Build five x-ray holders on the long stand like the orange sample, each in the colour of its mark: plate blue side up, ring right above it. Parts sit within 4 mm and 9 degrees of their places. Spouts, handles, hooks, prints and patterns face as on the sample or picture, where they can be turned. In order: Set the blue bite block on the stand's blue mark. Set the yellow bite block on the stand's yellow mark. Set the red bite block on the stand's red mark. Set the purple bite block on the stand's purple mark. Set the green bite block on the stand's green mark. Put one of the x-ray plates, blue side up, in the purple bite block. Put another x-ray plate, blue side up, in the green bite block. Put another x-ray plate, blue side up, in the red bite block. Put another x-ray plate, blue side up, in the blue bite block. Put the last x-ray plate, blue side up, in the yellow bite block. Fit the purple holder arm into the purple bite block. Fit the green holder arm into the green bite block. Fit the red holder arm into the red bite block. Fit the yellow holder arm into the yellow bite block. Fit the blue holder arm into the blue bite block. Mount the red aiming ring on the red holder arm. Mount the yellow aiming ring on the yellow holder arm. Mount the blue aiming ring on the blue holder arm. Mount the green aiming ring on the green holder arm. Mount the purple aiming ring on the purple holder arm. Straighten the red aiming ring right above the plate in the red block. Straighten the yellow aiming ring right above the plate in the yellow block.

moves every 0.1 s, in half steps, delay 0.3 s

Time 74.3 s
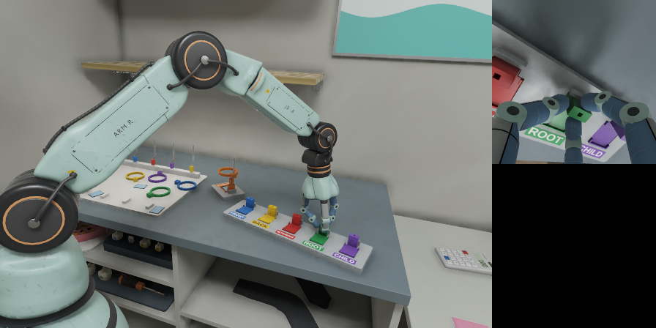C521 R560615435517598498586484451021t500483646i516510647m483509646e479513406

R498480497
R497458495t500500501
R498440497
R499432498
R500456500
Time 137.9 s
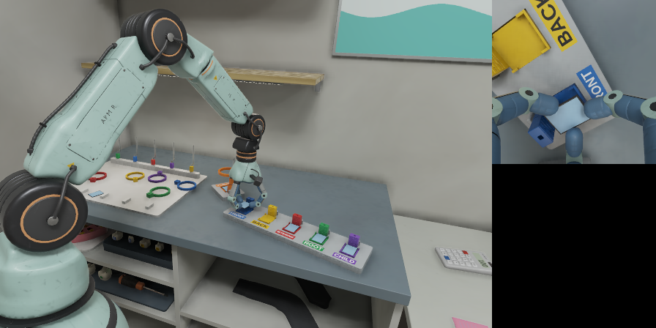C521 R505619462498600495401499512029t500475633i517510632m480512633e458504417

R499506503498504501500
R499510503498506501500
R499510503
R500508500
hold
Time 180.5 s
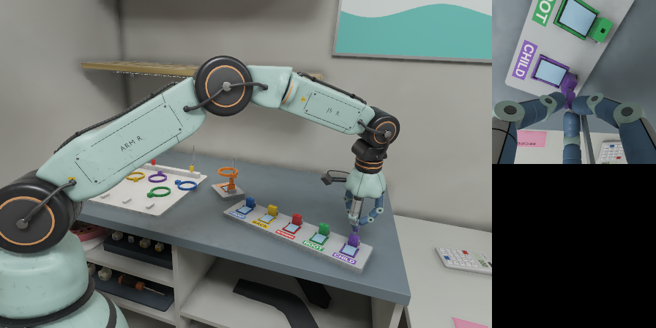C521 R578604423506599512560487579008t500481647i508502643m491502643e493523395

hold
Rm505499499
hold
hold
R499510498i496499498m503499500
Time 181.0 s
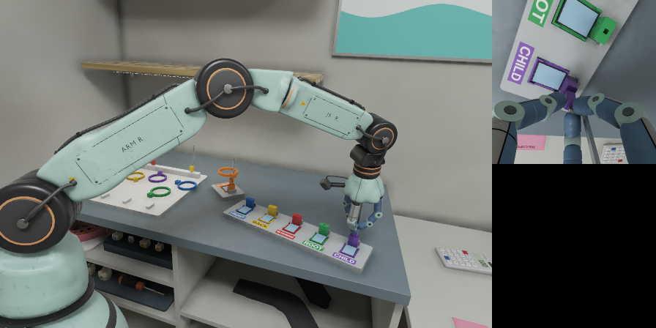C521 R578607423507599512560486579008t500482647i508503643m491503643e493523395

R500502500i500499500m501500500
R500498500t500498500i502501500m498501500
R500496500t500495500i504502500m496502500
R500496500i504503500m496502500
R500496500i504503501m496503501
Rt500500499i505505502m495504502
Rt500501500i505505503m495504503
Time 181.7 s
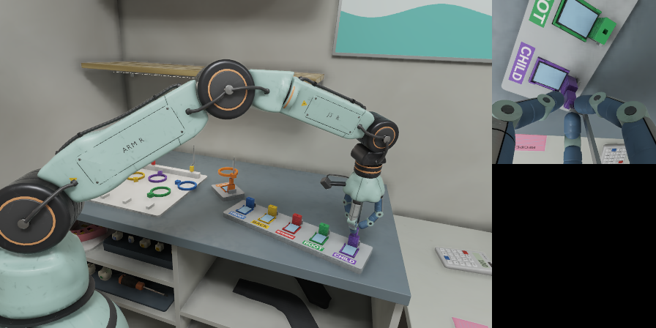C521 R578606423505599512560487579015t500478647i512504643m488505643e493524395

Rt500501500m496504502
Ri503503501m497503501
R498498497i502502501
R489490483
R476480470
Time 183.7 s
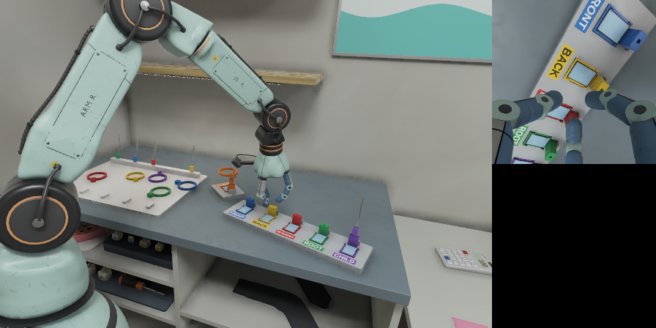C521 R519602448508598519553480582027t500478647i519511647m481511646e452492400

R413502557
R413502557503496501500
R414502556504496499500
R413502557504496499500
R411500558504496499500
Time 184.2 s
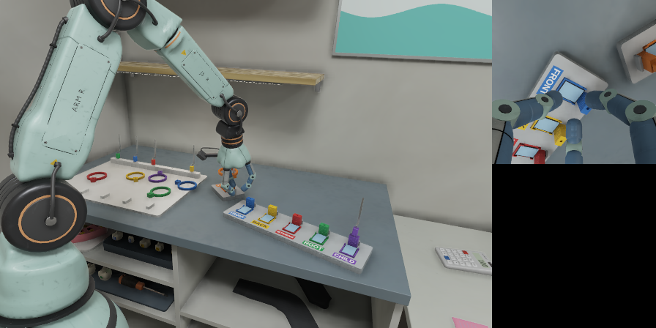C521 R494602464509597522550477584027t500478647i519511647m481511646e441488401

R412500555503496498500
R413502557503494498500
R411502558504494499500
R413502557504496499500
R413502557504496499500
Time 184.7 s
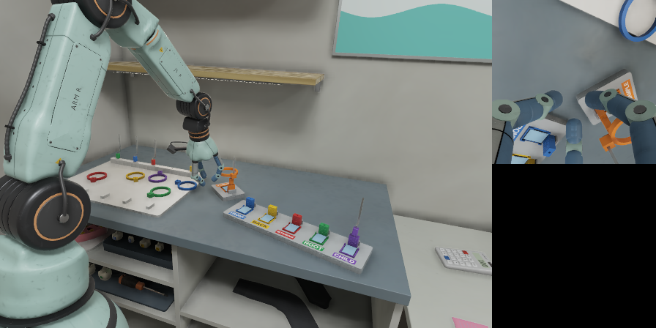C521 R472602478510596525546474585027t500478647i519511647m481511646e435487402

R411502558504496499500
R414500556504496499500
R412502555503496498500
R413502557503496498500
R411502558504496499500
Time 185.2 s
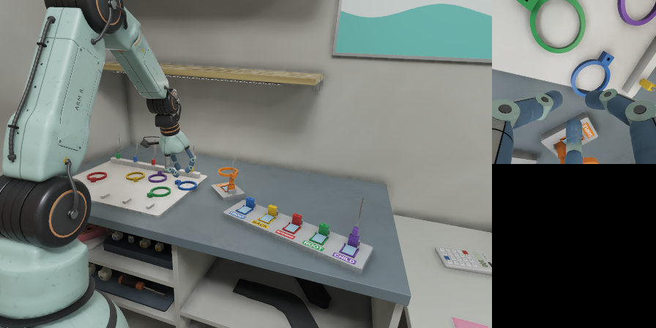C521 R447603494510595528543470585027t500478647i519511647m481511646e429489408

R413502557504496499500
R411502558503496498500
R413502557503496498500
R413502557504496499500
R413502557504496499500
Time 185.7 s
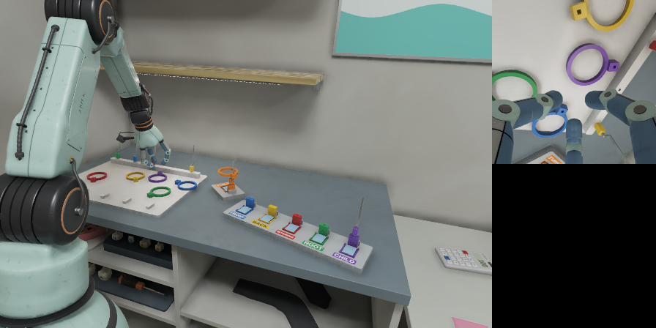C521 R420603511512594531539467586027t500478647i519511647m481511646e420495420

R411502558503494498500
R413502557503494498500
R413502557504496499500
R413502557504496499500
R411502558505496497500
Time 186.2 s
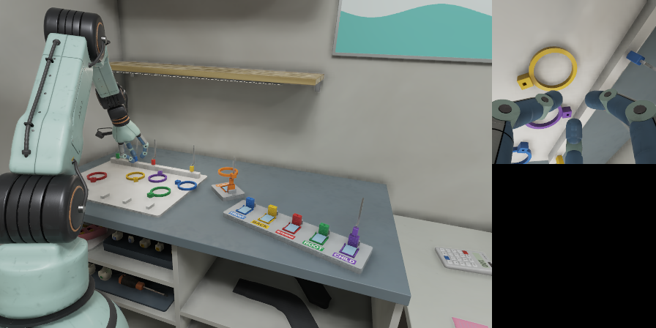C521 R398603525512593534535464587027t500478647i519511647m481511646e412503429

R414502556505496497500
R418504558503496498500
R444510560
R467516562503498501500
R491516551
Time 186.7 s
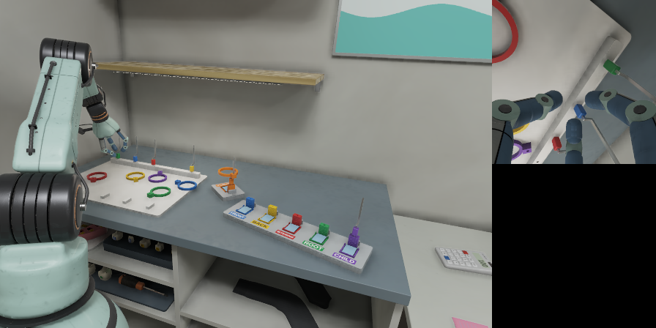C521 R372604542513592537531461587027t500478647i519511647m481511646e396522442

R503514538
R506508520
hold
R500498500502500499500
hold
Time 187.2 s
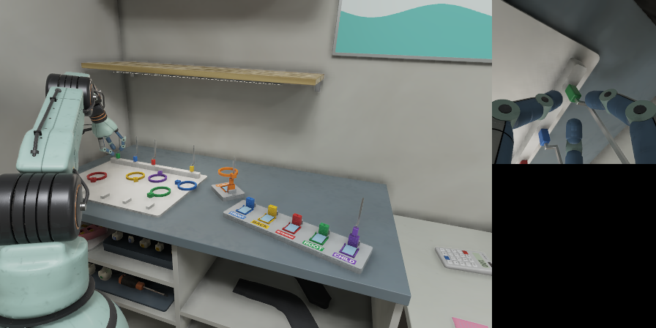C521 R368608554513592538530460587027t500478647i519511647m481511646e392538450

hold
R501514504
R502526506
R501526504
R499518503
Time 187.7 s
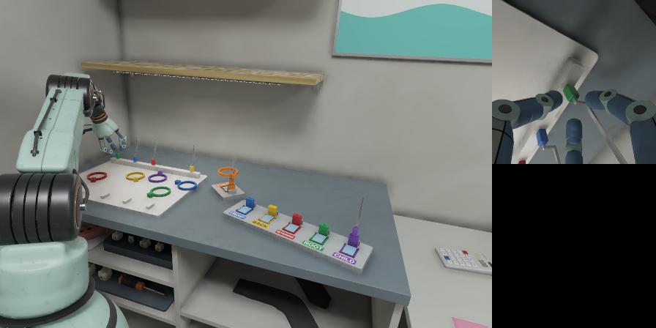C521 R368609554513591538530459586027t500478647i519511647m481511646e391540450

R500512500
R500508500
hold
hold
hold
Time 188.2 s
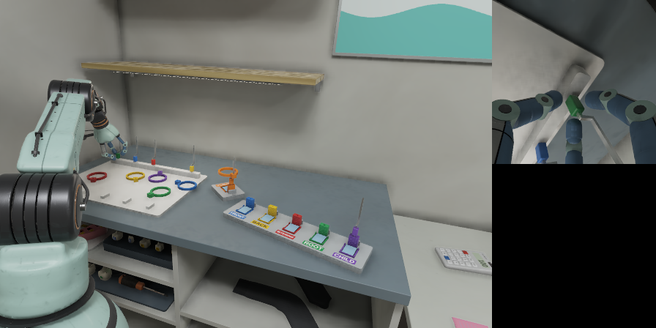C521 R368614555513591538530459586027t500478647i519511647m481511646e391542451

Rt500507502i492495499m507496500
Ri490494497m509495498
Rt500509500i490494496m510494497
Rt500509498i489494495m511494495
Rt500507498i488494493m512494493
Rt500508497
Rt500511496i488496494
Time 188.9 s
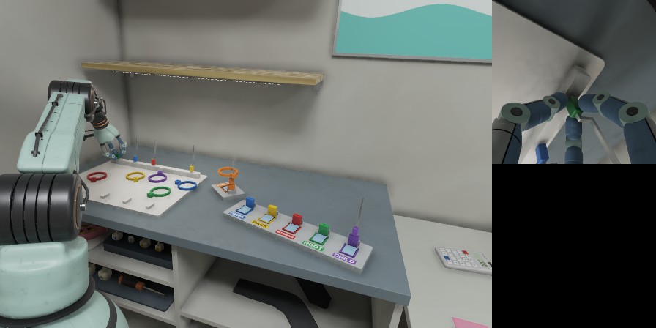C521 R368614555513591538530459586012t500486648i512506645m487506645e391542451

Rt500515494m511496494
Rt500516493i489496494
Rt500517492m512495494
hold
hold
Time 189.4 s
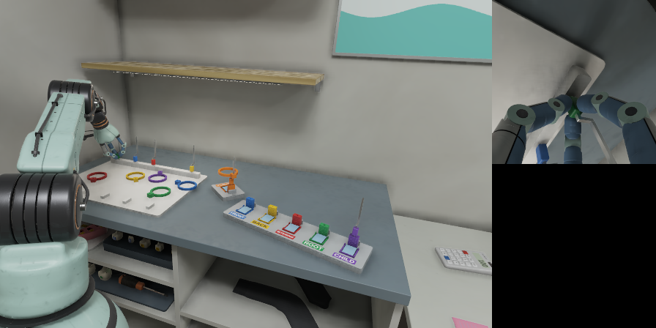C521 R368614555513591538530459586008t500490648i511506645m487506645e391542451

hold
hold
hold
R500478500
R499456496
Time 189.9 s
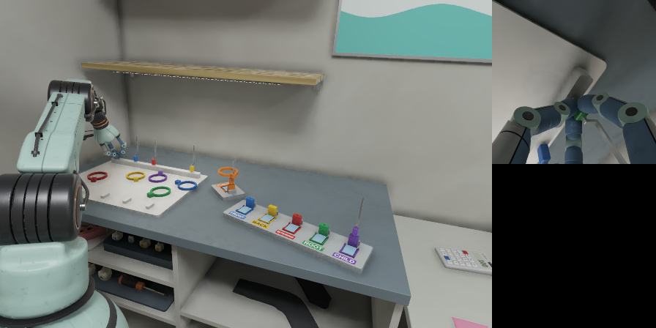C521 R368614555513591538530460586005t500496646i512507645m487507645e391542451

R498456468
R503472438500502500500
R536482427
R571494433498504501500
R587498439
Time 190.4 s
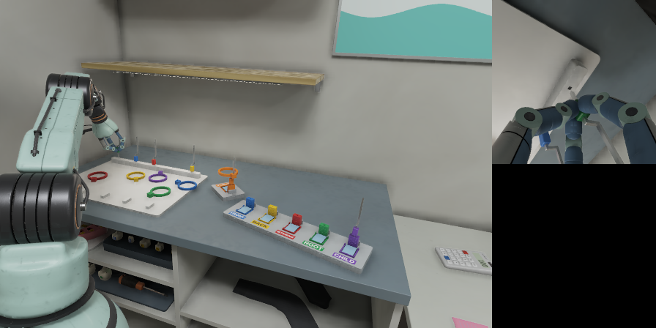C521 R368606550513591539530459586003t500498645i511507645m487507645e393529446

R591498441497504499500
R592496443497504499500
R593496442497504499500
R590496444498504501500
R589498447498504501500
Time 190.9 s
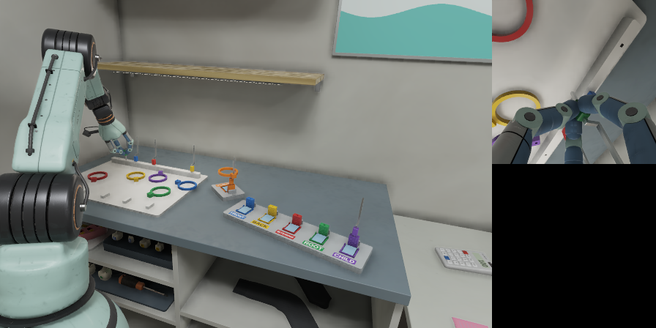C521 R389604533514591538533459585003t500498645i511507645m487507645e406508434

R591498446497504499500
R592496443497504499500
R590496444499504498500
R590496444499506498500
R590496444
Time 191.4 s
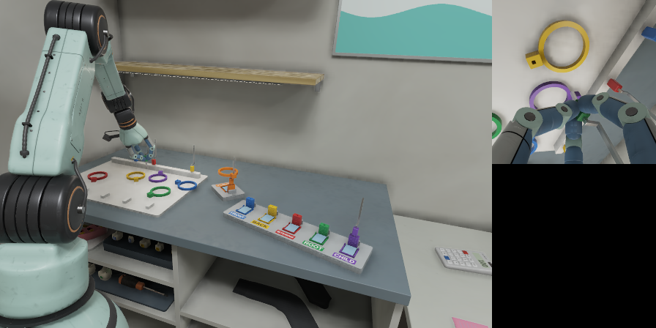C521 R414603517515592537536460584003t500498645i511507645m487507645e418497422

R591496446498504501500
R593496444498504501500
R592496443499504498500
R588498445499504498500
R589496447498506501500
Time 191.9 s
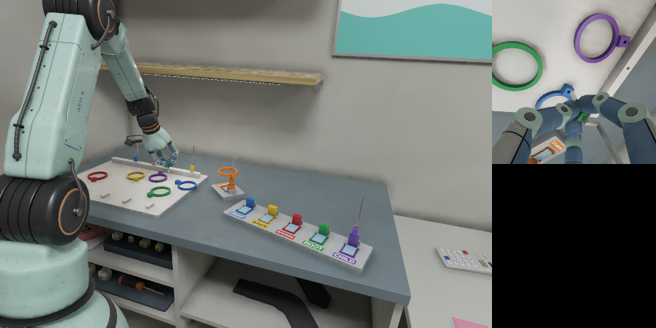C521 R440602502516592536539461583003t500498645i511507645m487507645e426490411

R591496446
R590496444499504498500
R592496443499504498500
R590498444499504498500
R591498446499504498500
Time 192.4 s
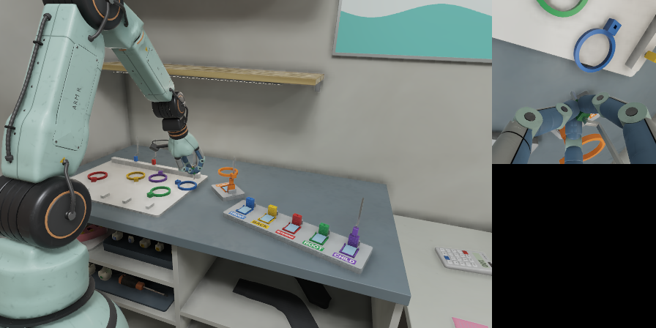C521 R465602486517592535543461582003t500498645i511507645m487507645e432487402

R593496444497504499500
R590496444497504499500
R590498444499504498500
R592498443499504498500
R593498444500504500500
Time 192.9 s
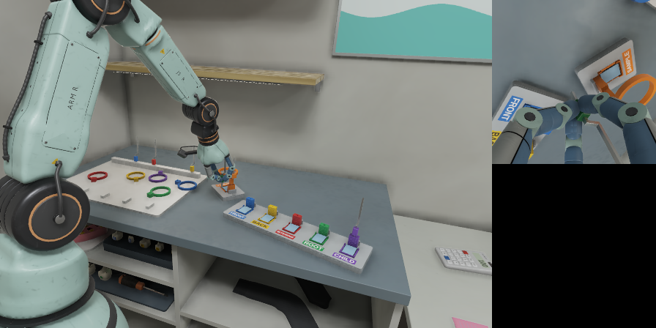C521 R491601471518592534546461580003t500498645i511507645m487507645e438487399

R591498446500504500500
R590498444499504498500
R590498444499504498500
R593496444499506498500
R589496447
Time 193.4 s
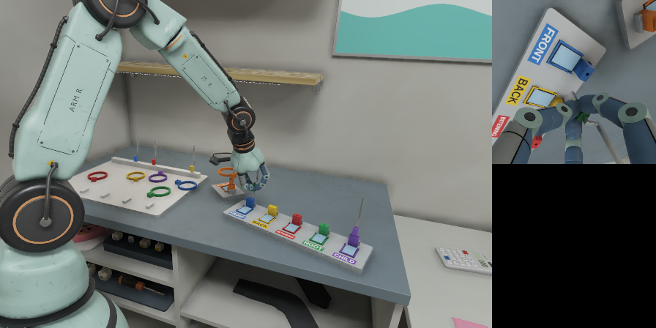C521 R516600456519592533549461578003t500498645i511507645m487507645e448489398

R590498444500504500500
R588498445500504500500
R586498449499504498500
R578504459499504498500
R565512472
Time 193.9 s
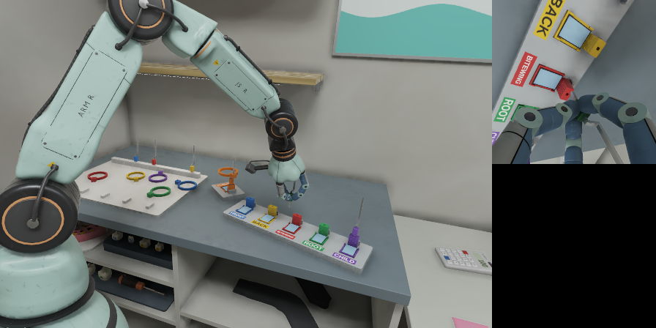C521 R539599442520592533551462577003t500498645i511507645m487507645e459493396

R546520489
R528524506
R514516507499502498500
hold
hold
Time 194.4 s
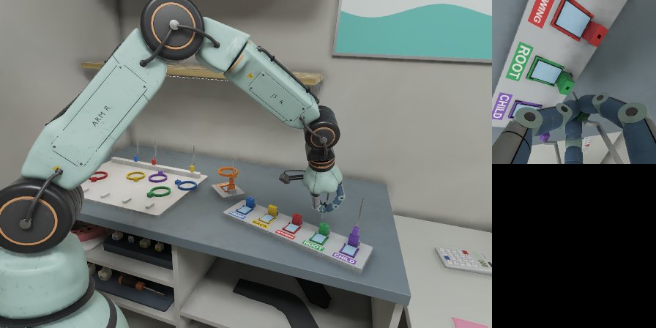C521 R559602433521592532553462576003t500498645i511507645m487507645e473502395

hold
R499506498498498501500
R497510495495496503500
R498508497
R499502498497498499500
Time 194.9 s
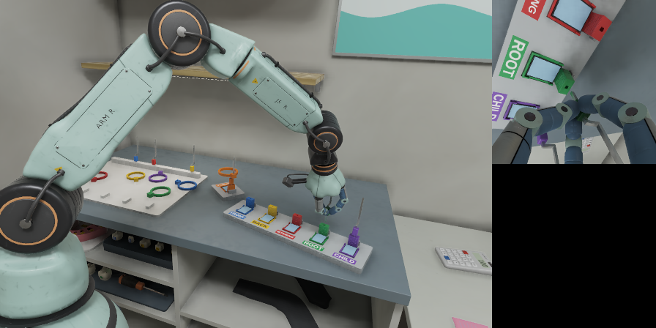C521 R560603433522592531553462576003t500498645i511507645m487507645e474503395

hold
R500500500500500500500
hold
R500502500502500499500
R498502501
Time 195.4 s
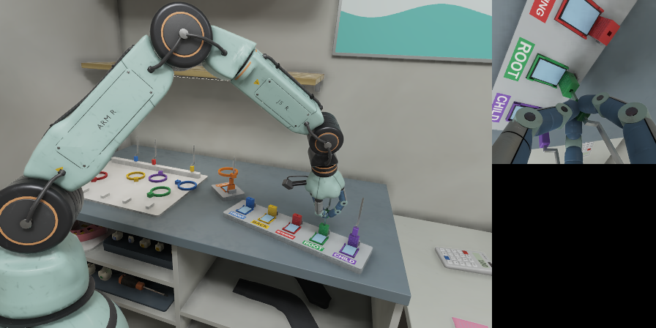C521 R560605432521593529552465578003t500498645i511507645m487507645e474503395

R498506501
R500510500
hold
hold
hold
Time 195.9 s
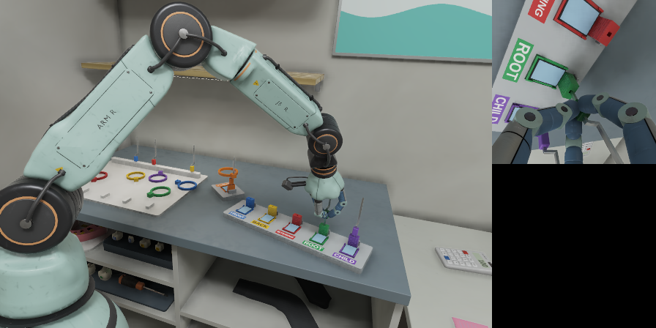C521 R560606433521593530552464578003t500499645i511507645m487507645e475503395

R500508500
R499512498
hold
R500508500500502500500
hold
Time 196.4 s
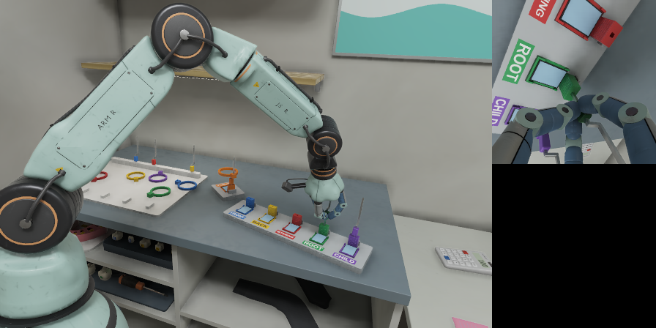C521 R560606432521593530551464578002t500500644i511507645m487507645e475503395

R499506503500500500500
hold
Rt500493503i492496496m509496496
R500502500t500498501i497499499m503498499
R500500500t500500499i501501500m499501500
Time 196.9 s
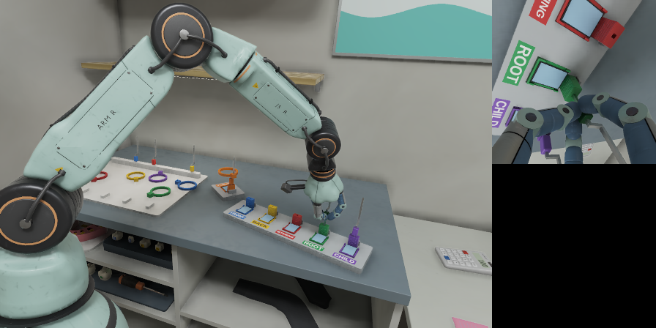C521 R560607432522593530552463577002t500501644i512507645m488507645e475503395

R500498500t500500498i502503500m497503500
R501494502t500497499i504504500m496504500
R502490503t500486502i506505501m494505501
R502486503t500486502i505503501m496503501
R506486506t500490502i501500501m500500501
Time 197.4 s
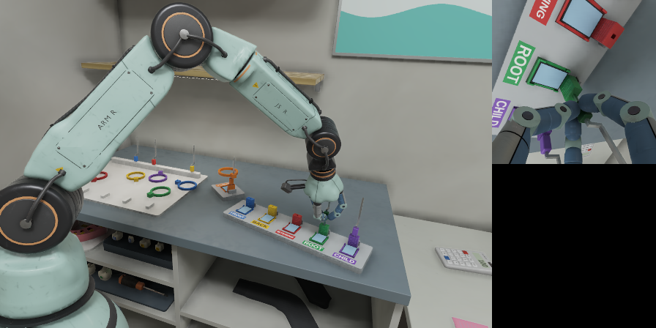C521 R560607432521593530552463577006t500498643i514507645m485508645e475503395

R508488509t500495501i497498501m503498500
R505492508t500498501i497498501m503498500
hold
hold
hold
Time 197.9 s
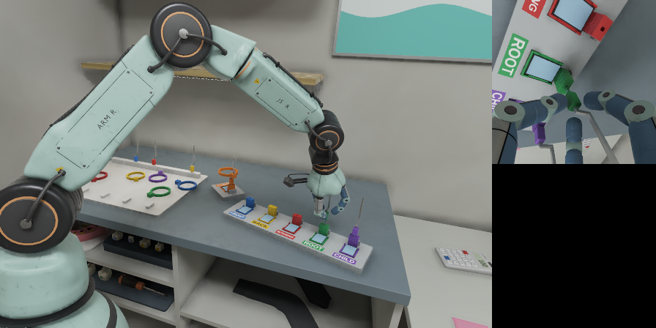C521 R561603434521593530552463577020t500483646i516509646m484510646e474503396

Rt500499500i495497500m505497500
Ri490494495m509495496
Rt500499500i490494495m509495496
Ri490494494m510494495
Ri491495495m509495496
Ri489496494m509496495
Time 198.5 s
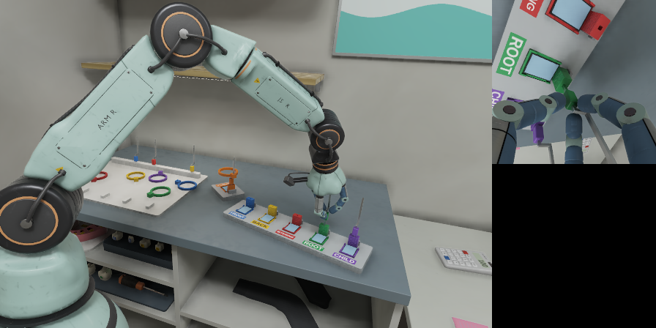C521 R561603434521593530552463577009t500481647i508504644m491505644e474503395

Rm509498495
Ri489498494
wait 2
R500504500500502500500
R500508500500506500500
R501514502
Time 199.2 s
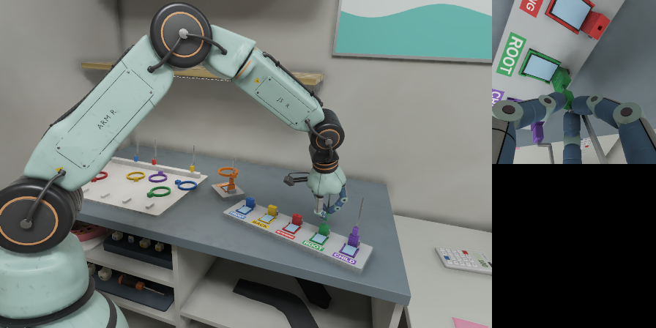C521 R561603434521593530552463577008t500481646i508502643m491502643e474503395

R503522501
R503530501i492498495m508499496
R500536500i492497496
R500532500m508498496
R500524500m507497497
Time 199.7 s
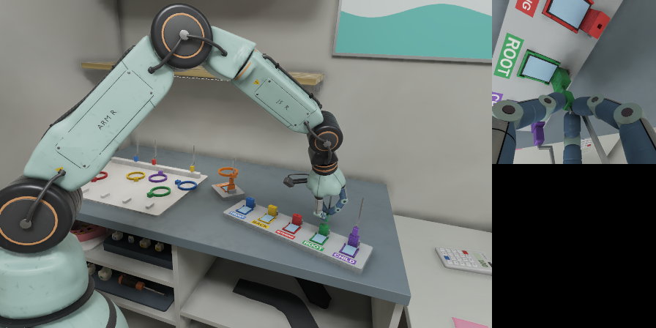C521 R562605434523593530554463576008t500481646i508503643m491504643e475504396

Ri492496496
Ri496497498
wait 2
R500510500i498498499m503498499
R500502500i499500500m500500501
R501498502t500498500i502501500m498501500
R500496500t500497500i503502500m496502500
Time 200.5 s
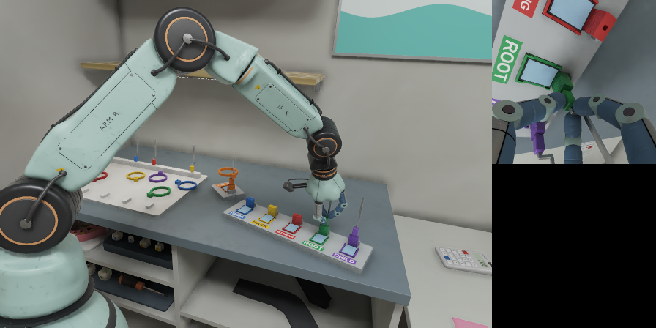C521 R562607435523593530554462576009t500481646i508504643m491504643e476505396

R500496500
R500496500i504503501m497502501
Ri505504502m495504502
Ri506504503m495504503
Ri505504503m495504502
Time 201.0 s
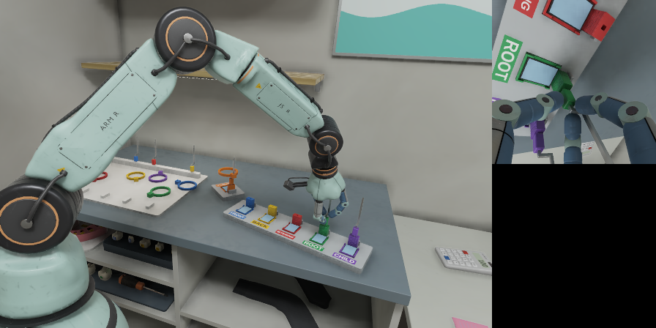C521 R562606435522593529554463576015t500479646i511505643m488505643e476504396

Ri504503502
R498498497m498502501
R489490483
R475480473
R453476476498498501500
